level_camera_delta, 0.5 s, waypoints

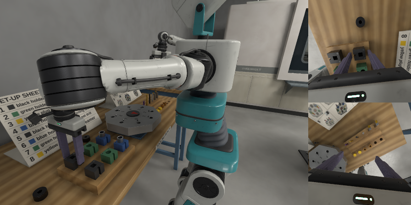R 40 205 1123, -8 100 -2, 90 8 44, 128. L -294 398 471, 0 100 0, -91 0 41, 64. Base. Camera 472, 1 35 94, 100 -2 0

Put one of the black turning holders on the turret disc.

R500500500 L500513500500500500460 B500500500
